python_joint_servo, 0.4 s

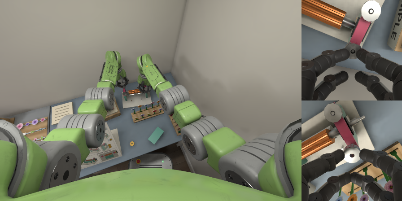R joints -24 37 26 20 152 102 -81, 583 40 143, -6 3 -100, -30 -96 -2, 18, tips 18 -16 146, 18 18 146, -18 4 145, -18 -7 145. L joints 2 40 10 35 149 101 88, 647 214 128, 1 -1 -100, -52 86 -1, 8, tips 19 13 146, 18 -11 145, -18 -12 146, -18 13 146. Torso joints 847. Base. Head 0 62. Camera 100 1 895, 47 0 -88, 0 -100 0
right.servo_j([-0.418, 0.641, 0.448, 0.345, 2.646, 1.777, -1.412])
right.gripper.move(0.018)
right.move_thumb(0.018, -0.016, 0.146)
right.move_index(0.018, 0.018, 0.146)
right.move_middle(-0.018, 0.004, 0.145)
right.move_ring(-0.018, -0.007, 0.145)
left.servo_j([0.031, 0.705, 0.169, 0.603, 2.600, 1.768, 1.534])
left.gripper.move(0.008)
left.move_thumb(0.019, 0.013, 0.146)
left.move_index(0.018, -0.011, 0.145)
left.move_middle(-0.018, -0.012, 0.146)
left.move_ring(-0.018, 0.013, 0.146)
torso.move(0.847)
base.move(0.000, 0.000, 0.000)
head.move(0.000, 1.081)

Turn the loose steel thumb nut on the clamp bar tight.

right.servo_j([-0.419, 0.643, 0.447, 0.345, 2.646, 1.777, -1.411])
right.gripper.move(0.004)
right.move_thumb(0.018, -0.007, 0.143)
right.move_index(0.020, 0.004, 0.141)
right.move_middle(-0.018, -0.009, 0.139)
right.move_ring(-0.018, 0.005, 0.139)
left.servo_j([0.003, 0.676, 0.276, 0.483, 2.623, 1.716, 0.620])
left.gripper.move(0.013)
left.move_index(0.018, -0.015, 0.148)
left.move_middle(-0.018, -0.013, 0.146)
